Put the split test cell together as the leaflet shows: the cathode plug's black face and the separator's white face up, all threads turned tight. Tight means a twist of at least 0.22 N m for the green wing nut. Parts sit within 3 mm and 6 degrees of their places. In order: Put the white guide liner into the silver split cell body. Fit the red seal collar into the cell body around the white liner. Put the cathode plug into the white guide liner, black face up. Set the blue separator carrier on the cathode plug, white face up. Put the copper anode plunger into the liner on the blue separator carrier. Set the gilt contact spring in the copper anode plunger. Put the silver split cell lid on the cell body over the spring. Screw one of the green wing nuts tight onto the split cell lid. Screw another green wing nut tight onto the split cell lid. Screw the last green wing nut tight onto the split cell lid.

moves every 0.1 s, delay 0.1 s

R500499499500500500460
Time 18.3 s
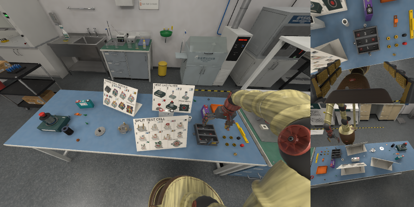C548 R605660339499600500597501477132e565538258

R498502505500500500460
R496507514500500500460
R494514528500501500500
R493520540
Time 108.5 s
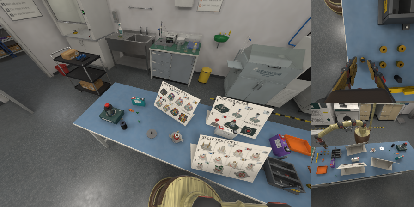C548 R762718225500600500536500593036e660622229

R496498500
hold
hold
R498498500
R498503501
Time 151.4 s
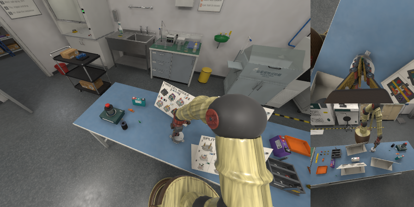C548 R543704345500600500493500600003e549551282

R501498499500561501500
R500498498500560501500
R500498498500560501500
R500498498500561500500
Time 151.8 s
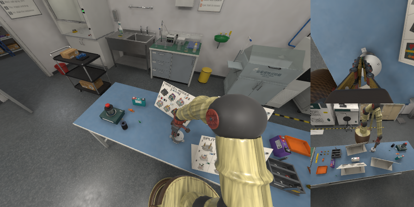C548 R543704345500600500569500572003e549551282

R500498498500561501500
R500498498501561501500
R500498498501561501500
R500498498501561500500
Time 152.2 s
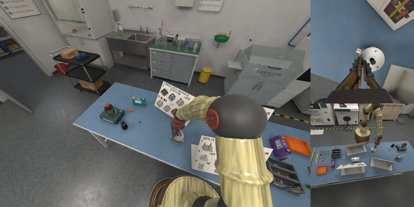C548 R543704345500600500600500496003e549551282

R500498498501561500500
R500498498501560500500
R500498498501560501500
R500498498501561501500
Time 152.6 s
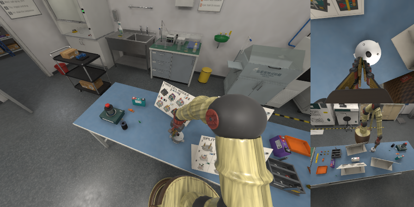C548 R543704345500600500564500424003e549551282

R500498498500561500500
R500498498500561500500
R500498498500561501500
R500498498501561501500
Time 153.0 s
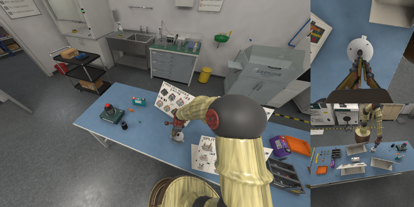C548 R543704345500600500486500401003e549551282

R500498499500560500500
R500498499500560501500
R500498499501561501500
R500498499501549500500
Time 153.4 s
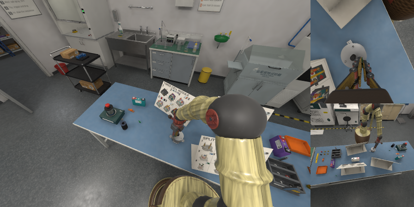C548 R543704345500600499417500444003e549551282

R500498499501526500500
hold
hold
hold
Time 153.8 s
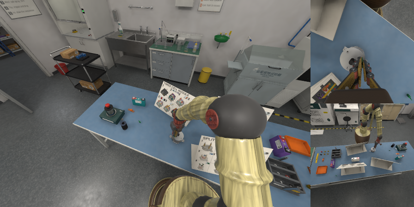C548 R543704345500600500403500475003e549551282

R500498499500500501510
R500497499500500501506
hold
hold
hold
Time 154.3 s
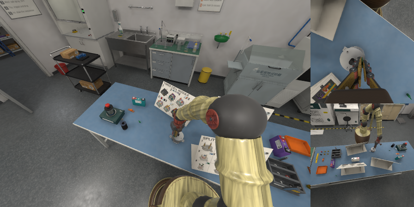C548 R543704345500600500403500475006e549551282

hold
hold
R501499499
R501496499500500500507
R501491498
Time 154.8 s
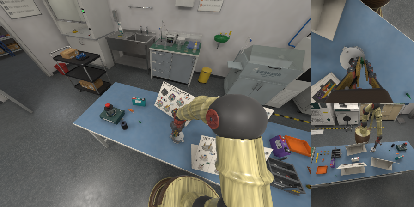C548 R543704345500600500403500475012e549551282

R501488499501487500500
R501492499501465500500
R500497499500447500500
R500499498499441499500
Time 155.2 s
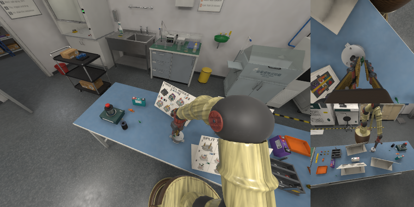C548 R543701345500600500415500447017e549549280

R500499499500440499500
R501498499500439500500
R501498498500439500500
R502498498500440500500
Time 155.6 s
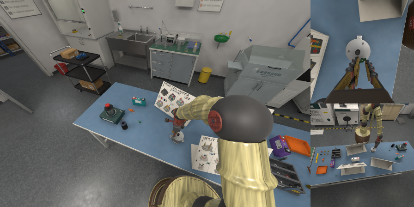C548 R543701345500600500482500402019e549549280

R501499499500440500500
R501499499500439500500
R500499499500439500500
R501498499500439500500
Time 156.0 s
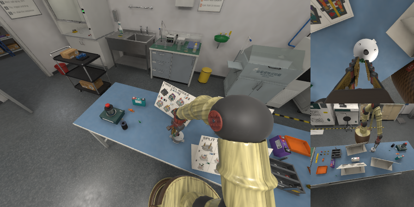C548 R543701345500600500561500421019e549549280

R501498499500440499500
R501498499500440499500
R500498498500440500500
R501498499499439500500
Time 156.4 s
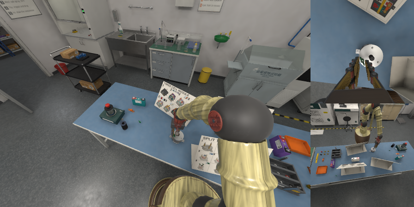C548 R543701345500600500600500492019e549549280

R501499499500439500500
R501499499500439500500
R501498498500440500500
R501498499500440499500
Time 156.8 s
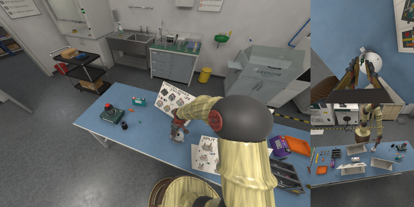C548 R543701345500600500572500569019e549549280

R500498499500439499500
R500499499500439500500
R501498499500440500500
R501498498500440500500
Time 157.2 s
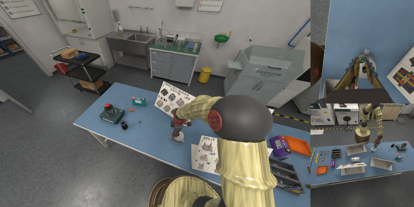C548 R543701345500600500497500600019e549549280

R501498498500439500500
R500499499500439500500
R501499499500440500500
R501498499500440500500
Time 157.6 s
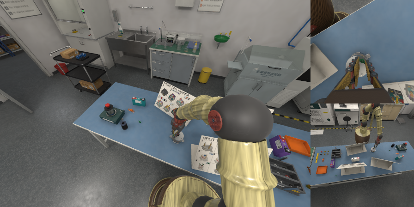C548 R543701345500600500424500565019e549549280

R501500499500450500500
R500505499500468500500
R500507498500485500481
R501506499
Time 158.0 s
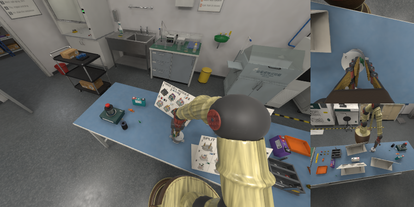C548 R543702345500600500401500511019e549550281

R501503499
R501501498500502500500
R501499498500503500500
R500498499500504500500
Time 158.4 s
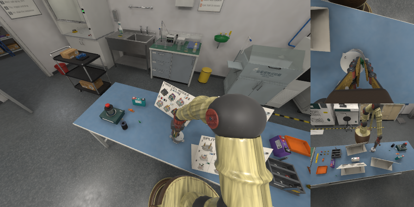C548 R543704345500600500401500510011e549551282

R501499499500504500500
R500499499500504500500
R500499499501515500500
R500499499501536500500
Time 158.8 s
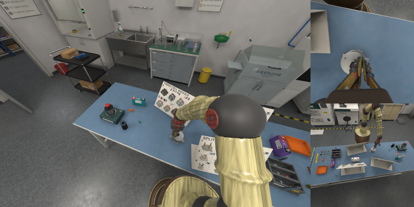C548 R543704345500600500401500516003e549551283

R500499499501553501500
R500499499501560501500
R500499499500562500500
R500499499500562500500
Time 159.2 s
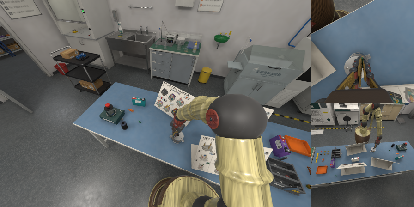C548 R543704345500600500435500576003e549551282

R500499499500561500500
R500499499501561500500
R500499499501561500500
R500499498501561500500
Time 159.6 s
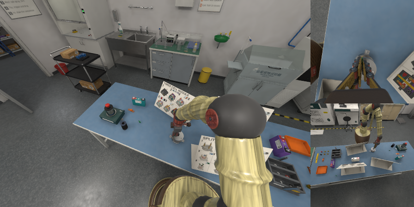C548 R543704345500600500514500599003e549551283

R500499498500561501500
R500499498500561501500
R500498498500561501500
R500498498501561501500
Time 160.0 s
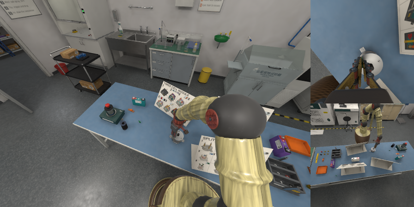C548 R543704345501600500583500556003e549551282

R500498498501561501500
R500498498501561501500
R500498498501561501500
R500498498501561501500
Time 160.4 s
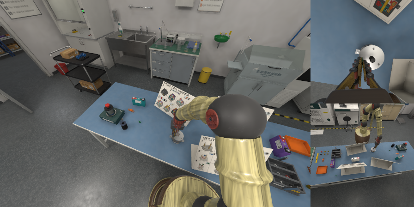C548 R543704345500600500597500476003e549551282

R500498498501561500500
R500498498500561500500
R500498498500561500500
R500498498501561501500
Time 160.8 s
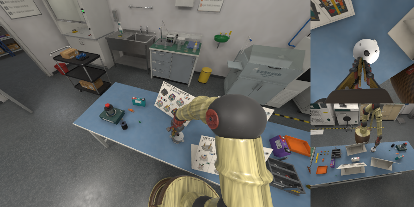C548 R543704345500600500547500412003e549551282

R500498498501561501500
R500498498500561500500
R500498499500561501500
R500498499500561501500
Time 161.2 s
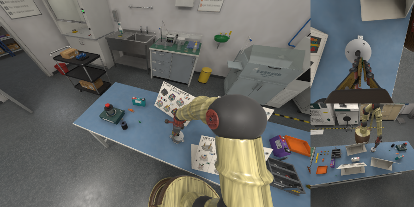C548 R543704345500600500466500406003e549551282

R500498499500561501500
R500498499501561501500
R500498499501548500500
R500498499501526500500
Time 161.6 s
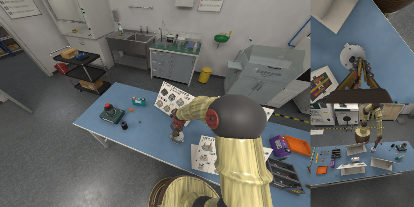C548 R543704345500600500408500462003e549551282

hold
hold
hold
R500498499500500501510
R500498499500500501506
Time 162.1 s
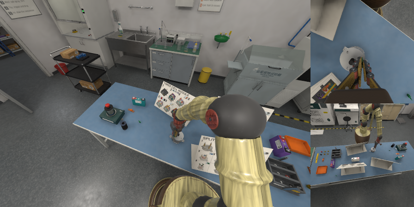C548 R543704345500600500403500475003e549551282

hold
hold
hold
hold
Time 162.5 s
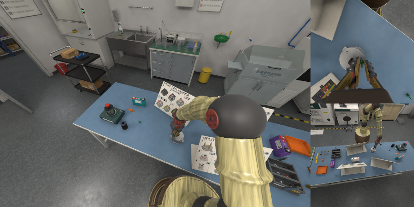C548 R543704345500600500403500475014e549551282

hold
hold
R501495498500500500507
R501490498
R501488499501487500500
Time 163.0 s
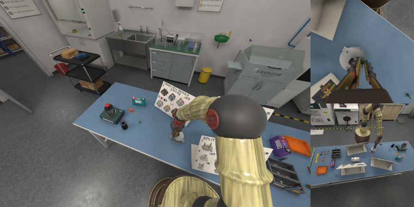C548 R543704345500600500403500475012e549551282

R501492499500465500500
R500497499500447500500
R500499499500440500500
R501499499500440500500
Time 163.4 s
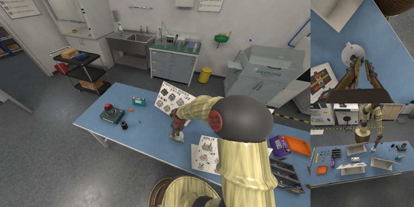C548 R543701345500600500421500439019e549549280

R501499498500440499500
R501499498500439500500
R500498498500439500500
R501498499500440500500
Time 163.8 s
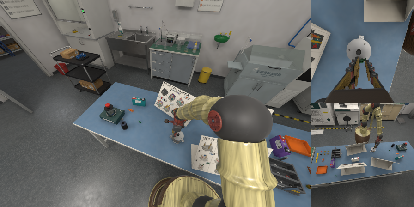C548 R543701345500600500493500400019e549549280

R501498499500440500500
R501499499500439500500
R501498499500439500500
R501498499500439500500
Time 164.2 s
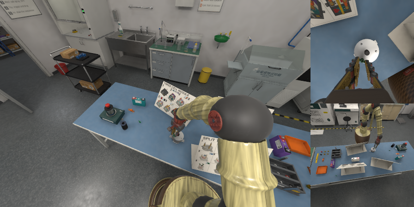C548 R543701345500600500569500428019e549549280

R501498499500440499500
R501499499500440499500
R500499499500440500500
R501499499500439500500
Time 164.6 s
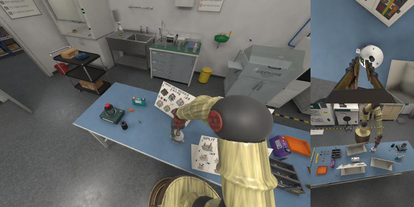C548 R543701345500600500600500503019e549549280

R501498499500439500500
R501498498500439500500
R500498498500440500500
R500499499500440500500
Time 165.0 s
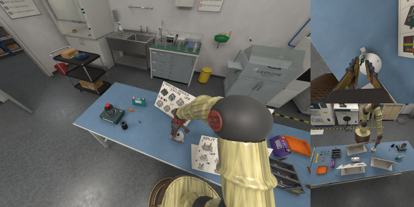C548 R543701345500600500564500577019e549549280

R501499499500440499500
R501498499500439499500
R501498498500439500500
R501498499500439500500
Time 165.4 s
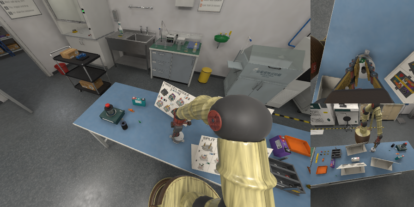C548 R543701345500600500487500599019e549549280

R501499499500440500500
R500498499500440500500
R500498499500439500500
R501500499500450500500
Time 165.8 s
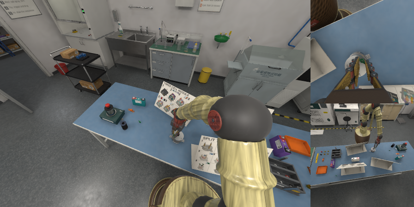C548 R543701345500600500417500556019e549549280

R501505498500468500500
R501507498500486500481
R501506499500495500500
R501503499500500500500
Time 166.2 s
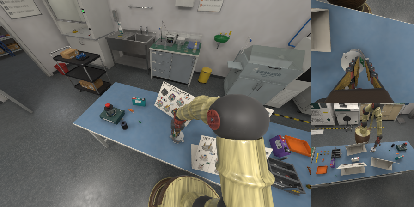C548 R543703345500600500400500510019e549550282

R501501498500502500500
R500499498501503500500
R500498499501503500500
R500497499500504500500
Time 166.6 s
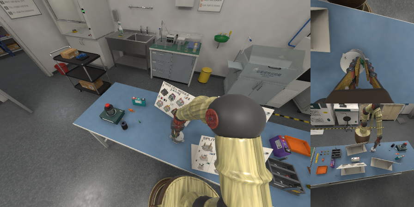C548 R543704345500600500401500511013e549551282

R501499499500504500500
R500499500500515501500
R500499499500535501500
R500499499500552500500
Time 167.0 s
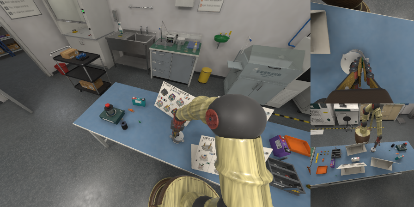C548 R543704345500600500402500520003e549551282

R500499499500559500500
R501499499500560500500
R501498499501560501500
R501498499501559500500
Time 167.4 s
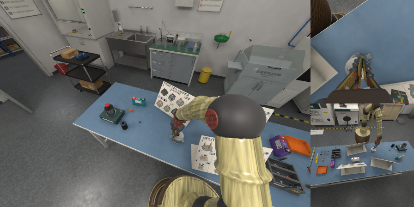C548 R543704345500600500443500582003e549551283

R501498499500559500500
R501498499500559500500
R501498499500560500500
R501498498501560500500
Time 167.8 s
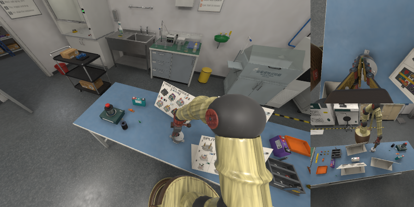C548 R543704345500600500521500598003e549551282

R501498498500559501500
R501498498500559501500
R501498498500559501500
R501498498501560500500
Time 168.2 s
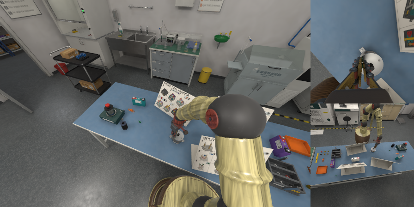C548 R543704345500600500586500552003e549551282

R500498498501560500500
R500498497501560500500
R500498497501559501500
R500498498501559501500
